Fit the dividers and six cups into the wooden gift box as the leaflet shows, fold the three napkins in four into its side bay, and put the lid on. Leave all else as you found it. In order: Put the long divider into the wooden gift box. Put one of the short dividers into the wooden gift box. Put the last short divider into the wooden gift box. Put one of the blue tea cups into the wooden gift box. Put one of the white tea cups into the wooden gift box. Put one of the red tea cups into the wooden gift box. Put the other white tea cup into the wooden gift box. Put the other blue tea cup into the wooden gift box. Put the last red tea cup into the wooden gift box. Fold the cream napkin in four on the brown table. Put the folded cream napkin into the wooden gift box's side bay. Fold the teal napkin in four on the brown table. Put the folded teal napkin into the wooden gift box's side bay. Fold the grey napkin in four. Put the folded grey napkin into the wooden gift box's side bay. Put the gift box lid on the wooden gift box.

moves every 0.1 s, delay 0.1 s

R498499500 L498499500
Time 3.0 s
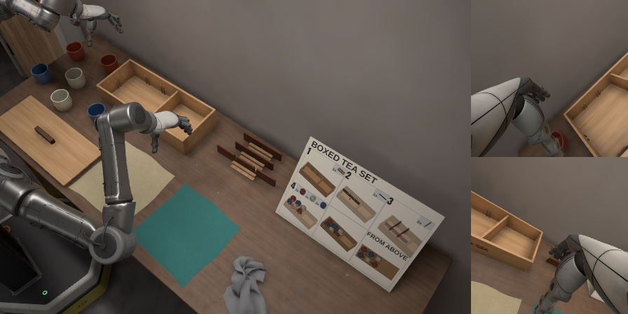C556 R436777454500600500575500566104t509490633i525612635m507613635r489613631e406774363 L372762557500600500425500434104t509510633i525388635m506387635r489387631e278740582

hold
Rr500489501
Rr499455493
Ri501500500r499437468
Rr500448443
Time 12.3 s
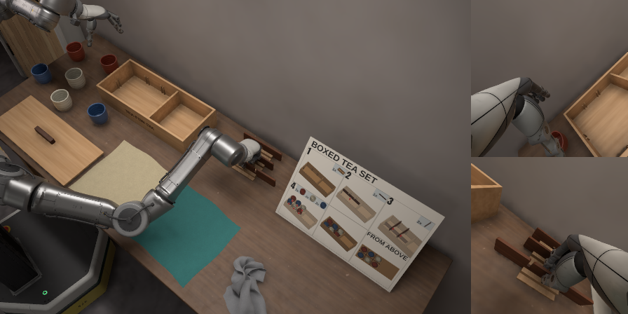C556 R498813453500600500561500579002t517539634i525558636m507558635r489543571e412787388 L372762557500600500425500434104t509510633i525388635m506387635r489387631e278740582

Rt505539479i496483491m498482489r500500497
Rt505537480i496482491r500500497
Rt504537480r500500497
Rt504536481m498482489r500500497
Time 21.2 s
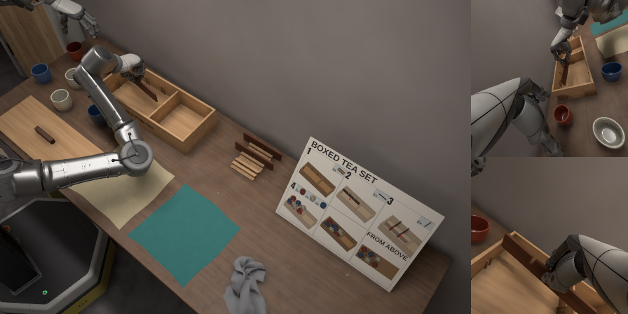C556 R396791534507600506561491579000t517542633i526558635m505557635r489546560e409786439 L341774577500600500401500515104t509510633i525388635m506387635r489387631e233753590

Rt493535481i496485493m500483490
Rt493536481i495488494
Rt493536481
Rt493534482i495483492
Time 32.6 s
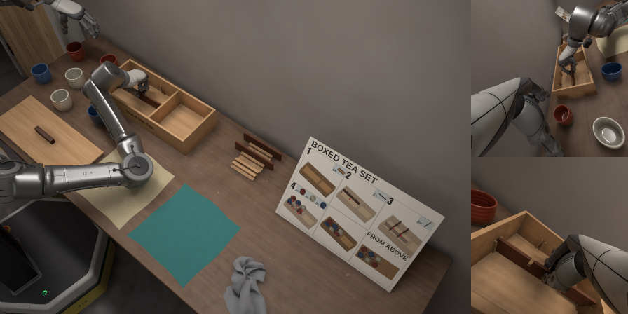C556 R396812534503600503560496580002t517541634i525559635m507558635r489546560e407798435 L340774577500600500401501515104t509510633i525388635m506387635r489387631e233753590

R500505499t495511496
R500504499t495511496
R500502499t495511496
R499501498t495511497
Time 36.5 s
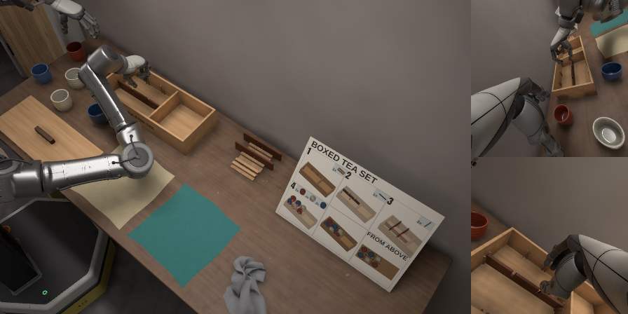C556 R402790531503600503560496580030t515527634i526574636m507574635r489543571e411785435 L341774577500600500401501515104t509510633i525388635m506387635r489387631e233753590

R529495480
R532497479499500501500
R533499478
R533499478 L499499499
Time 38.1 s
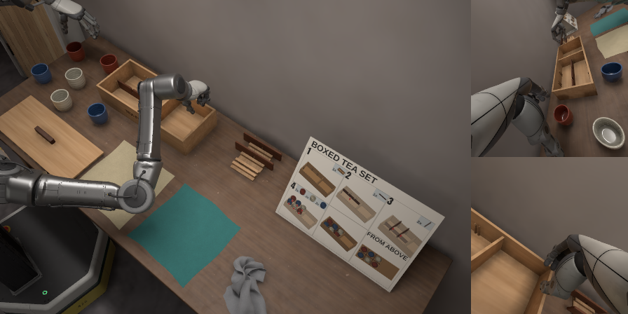C556 R458789495501600501560499580030t515527634i526574636m507574635r489543571e415780401 L341774577500600500401500515104t509510633i525388635m506387635r489387631e233753590

R532499479500501500500
R532499479
R532499479
R532498479
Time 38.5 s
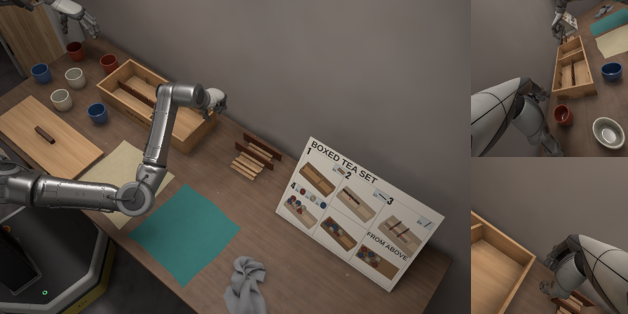C556 R475789485500600501560500580030t515527634i526574636m507574635r489543571e416778399 L341774577500600500401500515104t509510633i525388635m506387635r489387631e233753590

R532498479499500500500
R531500479
R529505480
R526510482
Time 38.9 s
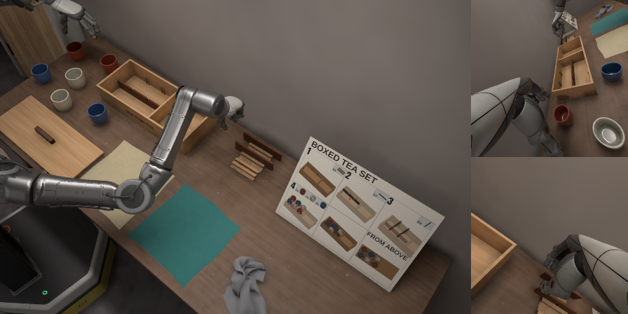C556 R487790477499600500560501580030t515527634i526574636m506574635r489543571e416775400 L341774577500600500401500515104t509510633i525388635m506387635r489387631e233753590

R523517483
R520523485
R517526486e500506502
R515525488e499506502
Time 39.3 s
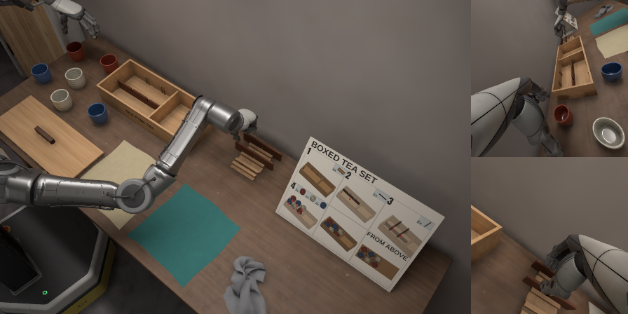C556 R497801469499600500560501580030t515527634i526574636m507574635r489543571e416776400 L341774577500600500401500515104t509510633i525388635m506387635r489387631e233753590

R511519490
R506513494
R502506497
hold
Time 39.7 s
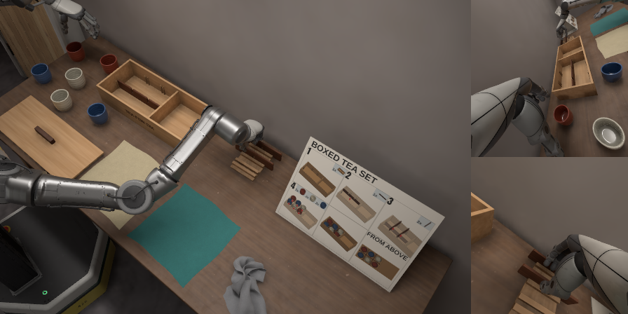C556 R500807467499600500560501580030t515527634i526574636m507574635r489543571e416778400 L341774577500600500401500515104t509510633i525388635m506387635r489387631e233753590

hold
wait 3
R498499501
R497498501
hold
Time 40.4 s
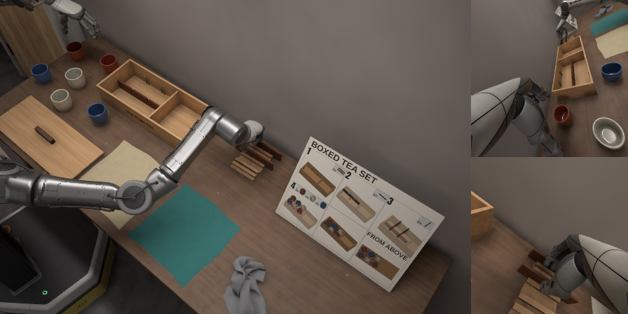C556 R500807468500600500560500580030t515527634i526574636m507574635r489543571e416779400 L341774577500600500401500515104t509510633i525388635m506387635r489387631e233753590

hold
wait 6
R499501499
R499504499
R499507499500501500500
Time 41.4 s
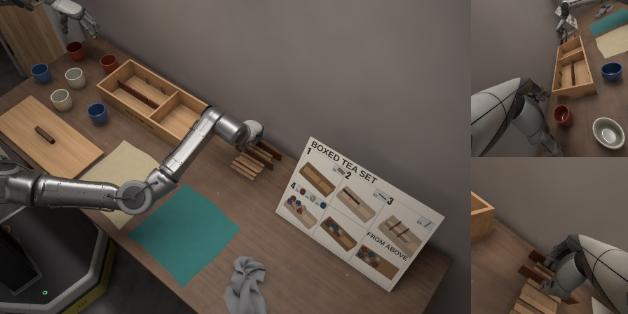C556 R500807467500600500560501580030t515527634i526574636m507574635r489543571e416779400 L341774577500600500401500515104t509510633i525388635m506387635r489387631e233753590

R499509499
R498510499
R498509498500500499500
R499507498
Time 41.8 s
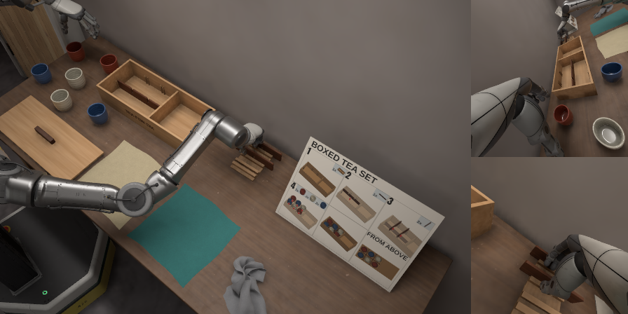C556 R500811467500600500561501579030t515527634i526574636m507574635r489543571e415782399 L341774577500600500401500515104t509510633i525388635m506387635r489387631e233753590

R499505499
hold
hold
hold
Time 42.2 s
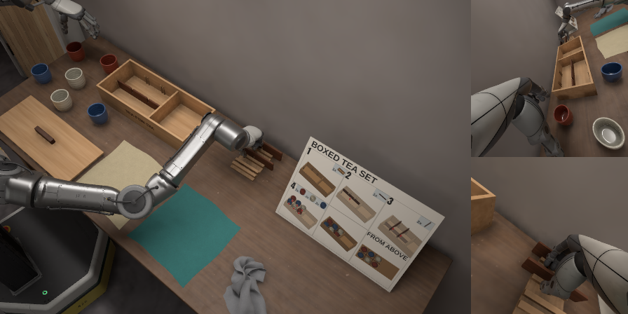C556 R500814467500600500561500579030t515527634i526574636m507574635r489543571e415783398 L341774577500600500401500515104t509510633i525388635m506387635r489387631e233753590

Rt501504500i500496500m500497500
Rt501505500i500495500m500496500
Rt501505500i500494500m500496500
Rt501504500i500494500m500495500
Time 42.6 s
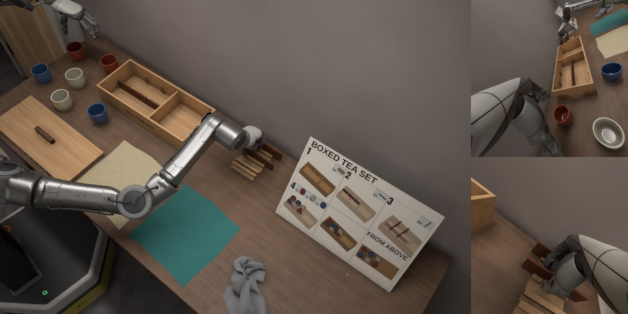C556 R500813467500600500561500579021t515532634i526569636m506570635r489543571e415783398 L341774577500600500401500515104t509510633i525388635m506387635r489387631e233753590

Rt501503500i500494500m500496500
Rt501504500i500494500m500495500
Rt501504500i500494500m500495500
Rt501504500i500494500m500495500
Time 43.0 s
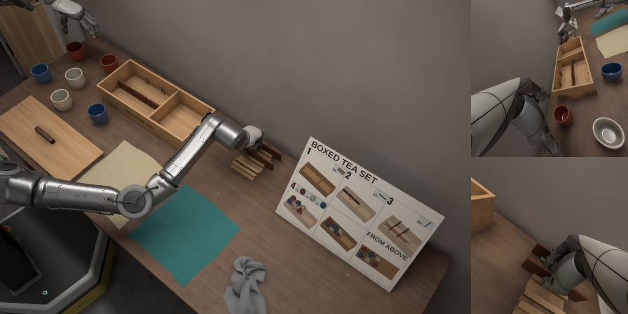C556 R500813467500600500561500579010t516536634i526561636m506564635r489543571e415783398 L341774577500600500401500515104t509510633i525388635m506387635r489387631e233753590

Rt501504500i500494499m500495500
Rt501504500m500495500
Rt500499500i499499499m500495500
Rm500495500
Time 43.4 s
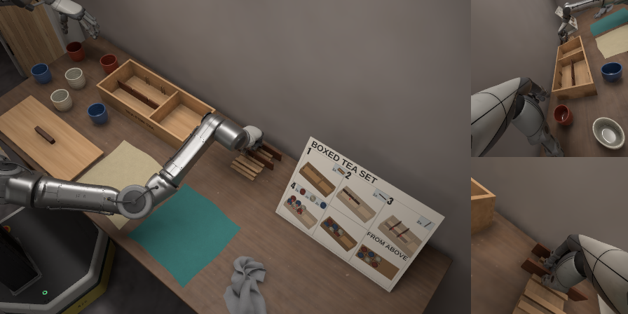C556 R500813467500600500561500579004t517539635i527558636m506559635r489543571e415783398 L341774577500600500401500515104t509510633i525388635m506387635r489387631e233753590

Rt501506498i499497499m500499499
Rt501513497i499495499m500499498r500501497
R499499499t502516495i499493498m500497497r500500497
Rt501513496m500495497r500500497
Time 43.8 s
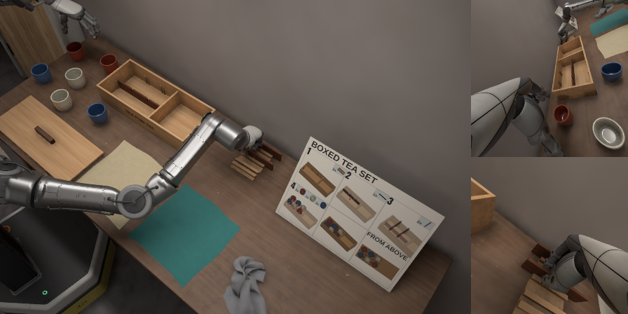C556 R500813467500600500561500579002t517540634i526558636m507559635r489544569e415783398 L341774577500600500401500515104t509510633i525388635m506387635r489387631e233753590

Rt501512496i498491497r500500497
Rt501512496m499494497r500500497
Rt501512496r500500497
Rt501512496r500501497
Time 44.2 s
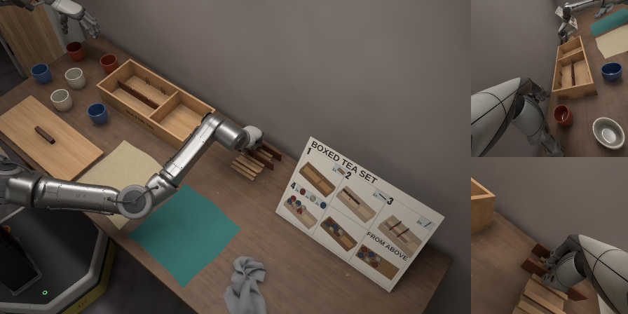C556 R500813467500600500561500579001t517540634i526557636m507558635r489544566e415783398 L341774577500600500401500515104t509510633i525388635m506387635r489387631e233753590

hold
R499498500t501513496m500495498r500501497
R499496500
R498493499
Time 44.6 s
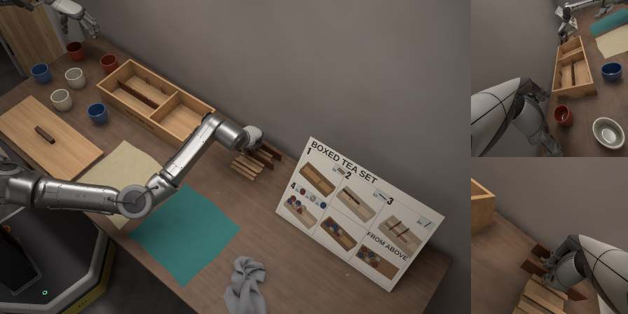C556 R500813467500600500561500579001t517540634i526557636m507558635r489545562e415782399 L341774577500600500401500515104t509510633i525388635m506387635r489387631e233753590

R498489499t501513496r500501499
R499487500
R499486500
R498486500
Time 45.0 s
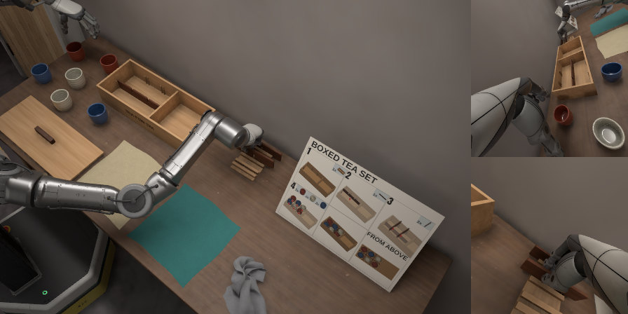C556 R500809467500600500561500579001t517540634i526556636m507558635r489546561e415780399 L341773577500600500401500515104t509510633i525388635m506387635r489387631e233753590

R498486500
R499487500
R499487499
R498489499
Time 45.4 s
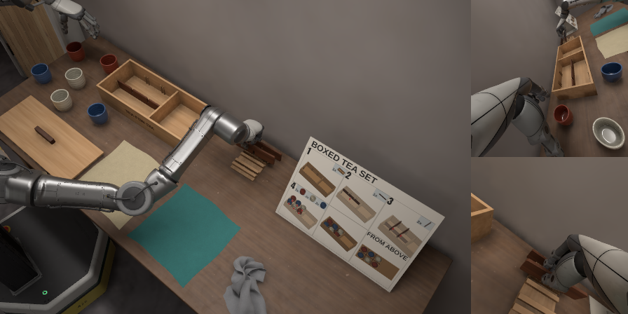C556 R500804467500600500561500579001t517540634i526556636m507558635r489546561e416777400 L341774577500600500401500515104t509510633i525388635m506387635r489387631e233753590

R498491500
R499494500
hold
hold
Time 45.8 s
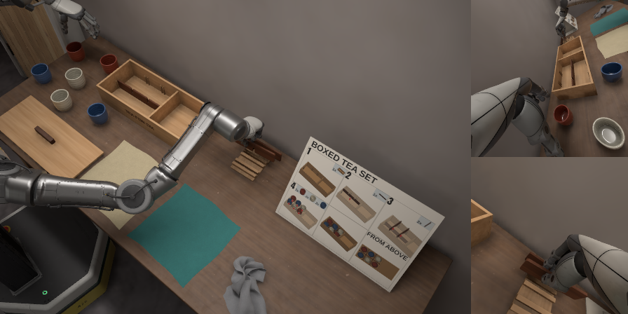C556 R500801467500600500561500579001t517540634i526556636m507558635r489546561e416776400 L341774577500600500401500515104t509510633i525388635m506387635r489387631e233753590

R495494500500499500500
R490489501500497500500
R485482503501495500500
R481478504501493500500
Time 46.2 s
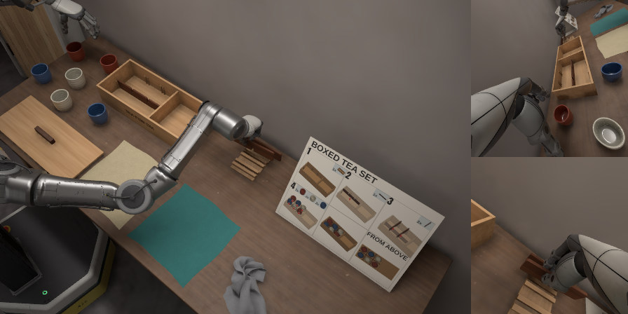C556 R497797468500600500558500582001t517540634i526556636m507558635r489546561e416775398 L341774577500600500401500515104t509510633i525388635m506387635r489387631e233753590

R478476505500491500500i497491496m500496498r500501499
R476476507500491500500
R474480509500490500500
R472485512500489501500
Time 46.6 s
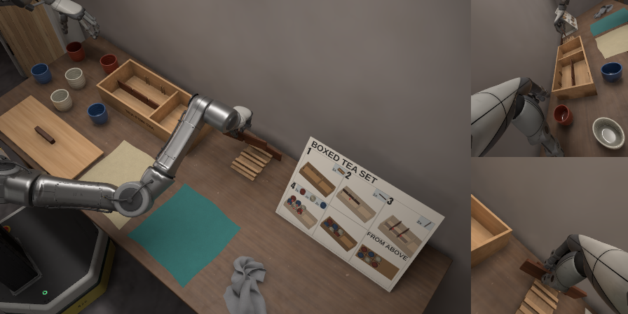C556 R487788471501600500546499589001t517539634i526556635m507558635r489547560e416773396 L341774577500600500401500515104t509510633i525388635m506387635r489387631e233753590

R471492515500489501500e500498501
R470496517500488501500
R469498518500488501500
R468499519501488501500
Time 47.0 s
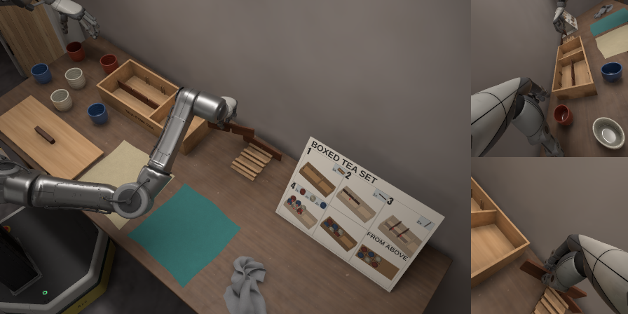C556 R476786477501600500532500595001t517539634i526556635m507558635r489547560e416773395 L341774577500600500401500515104t509510633i525388635m506387635r489387631e233753590

R468500518501488501500
R469500518500488500500
R469499518500489500500
R469499519500489501500
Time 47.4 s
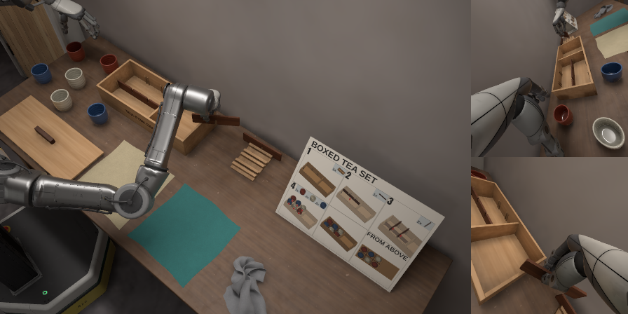C556 R461786486501600500513499599001t517539634i526556635m507558635r489547560e416775397 L341774577500600500401500515104t509510633i525388635m506387635r489387631e233753590

R468499518501488501500
R468499518501488501500
R469499518500488501500
R469499518500488500500
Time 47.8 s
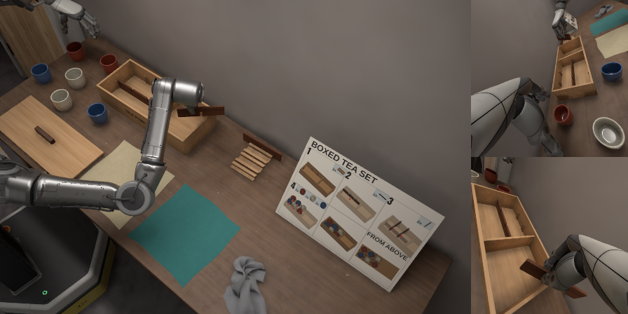C556 R449786494500600501498499600001t517539634i526556635m507558635r489547560e416777401 L341774577500600500401500515104t509510633i525388635m506387635r489387631e233753590

R469500518500489500500
R469500518500489500500
R469499518501488501500
R469499518501488501500
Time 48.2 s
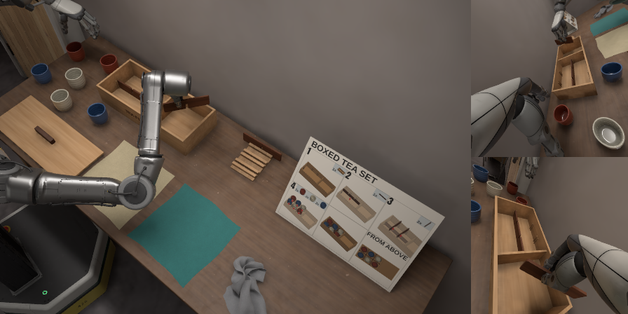C556 R436786502501600501480499598001t517539634i526556635m507558635r489547560e416779407 L341774577500600500401500515104t509510633i525388635m506387635r489387631e233753590

R469499518500489500500
R469499518500489500500
R469499517501488500500
R469499517501488501500
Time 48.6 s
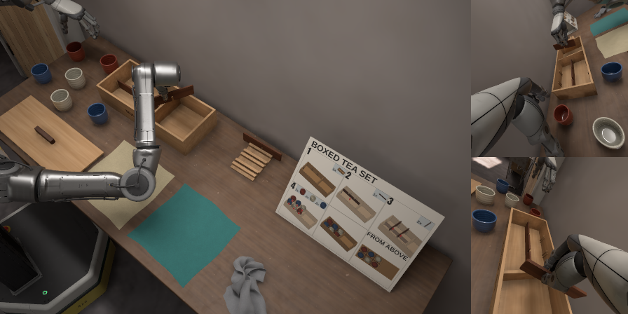C556 R421786511500600502461499592001t517539634i526556635m507558635r489547560e415780415 L341774577500600500401500515104t509510633i525388635m506387635r489387631e233753590

R469499517500489501500
R469499518500489500500
R469499518500488500500
R469500518500488500500
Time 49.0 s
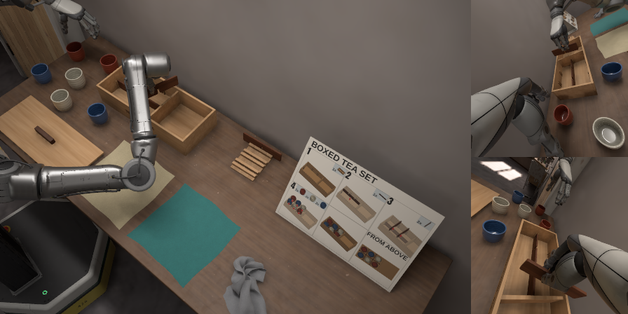C556 R410786518500600502448499585001t517539634i526556635m507558635r489547560e414780425 L341774577500600500401500515104t509510633i525388635m506387635r489387631e233753590

R469499518501489500500
R470499517501489500500
R470501517500490501500
R471504517500491501500
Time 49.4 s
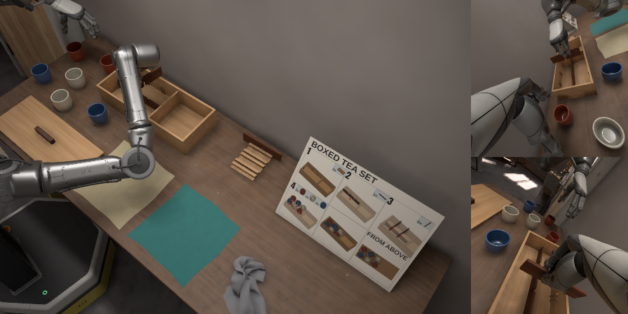C556 R395787528499600501433498574001t517539634i526556635m507558635r489547560e411780436 L340774577500600500401500515104t509510633i525388635m506387635r489387631e233753590

R473506517501493500500
R476506515501495500500
R481505511500496500500
R487503507500497500500
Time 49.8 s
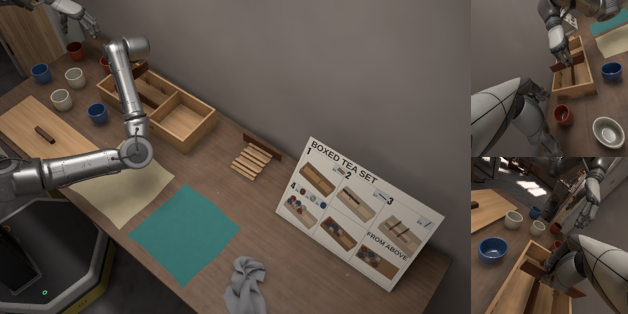C556 R384790535499600501426498567001t517539634i526556635m507558635r489547560e408782443 L340774577500600500401500515104t509510633i525388635m506387635r489387631e233753590

R493501503
hold
R500499499501500500500
hold
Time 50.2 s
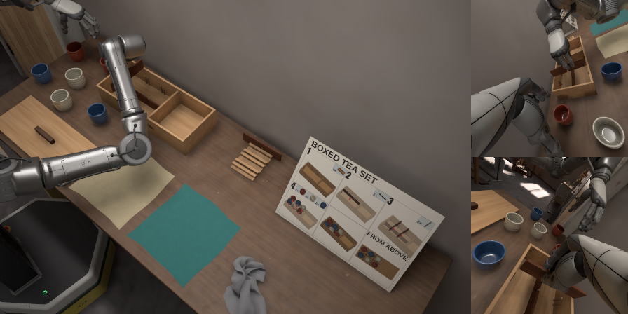C556 R383790536499600502425498567001t517539634i526556635m507558635r489547560e408782445 L340774577500600500401500515104t509510633i525388635m506387635r489387631e233753590

hold
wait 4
R500501498
R499502497500501500500
R499503497501501499500t504513496m499496498
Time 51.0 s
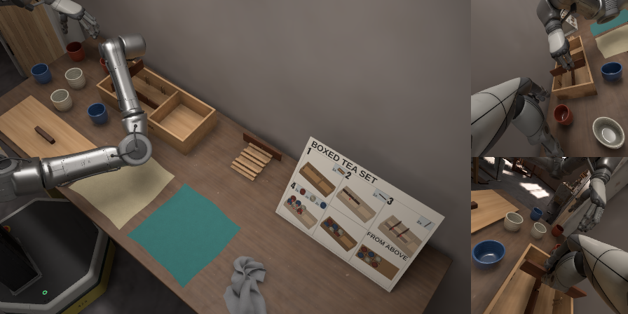C556 R383791536499600502426498567001t517539634i526556635m507558635r489547560e408783444 L340774577500600500401500515104t509510633i525388635m506387635r489387631e233753590

R499504497501501499500
R499506498t504513496
R500508499t504513496
R500508499t504513496
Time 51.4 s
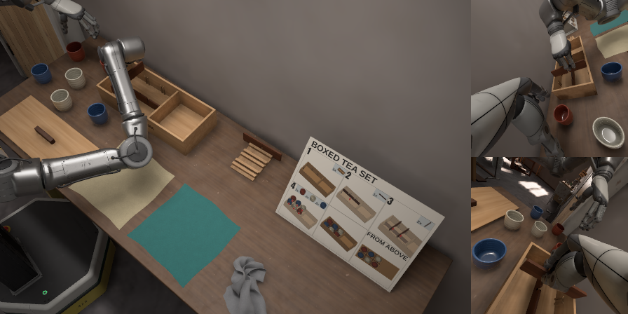C556 R383793535500600503426498568001t517540634i526556635m507558635r489547560e408785443 L340774577500600500401500515104t509510633i525388635m506387635r489387631e233753590

R500508498t504513496
R500507498t504513496
R500507499t504513496
R499507499t504513496
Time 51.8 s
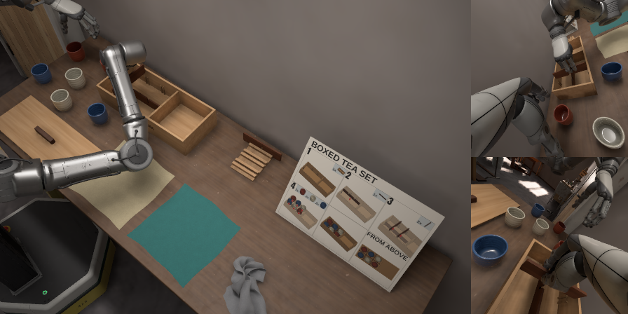C556 R383797535500600503426498568001t517540634i526556635m507558635r489547560e408787442 L340774577500600500401500515104t509510633i525388635m506387635r489387631e233753590

R499508499t504513496
R499507499t504513496
R500506498t504513496
R500505498t504513496
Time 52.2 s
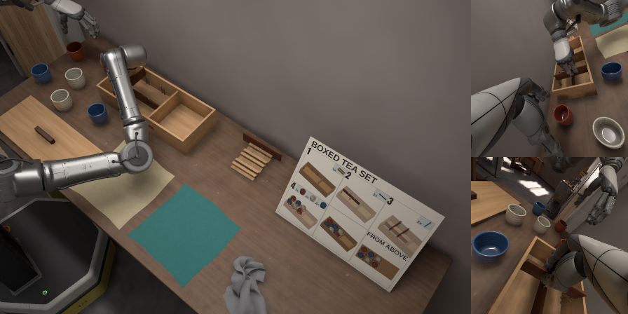C556 R383800535500600503426498568001t517540634i526556635m507558635r489547560e407789442 L340774577500600500401500515104t509510633i525388635m506387635r489387631e233753590

R500503499t504513496
Rt504513496
Rt504513496
Rt504513496
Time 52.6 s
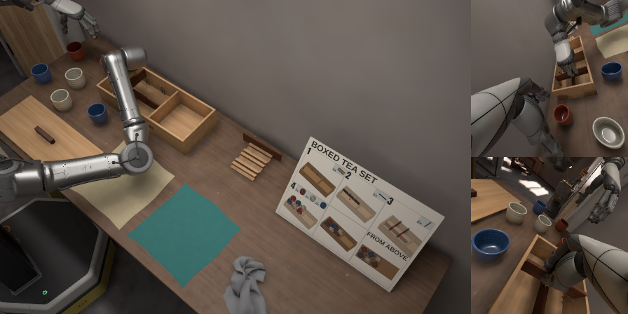C556 R383802535500600503426498568001t517540634i526556635m507558635r489547560e407790441 L340774577500600500401500515104t509510633i525388635m506387635r489387631e233753590

Rt504513496
Rt504513496
Rt504513496
R500500498t504513496
R501500497t504513496
Rt504513496
Rt504513496
Rt504513496
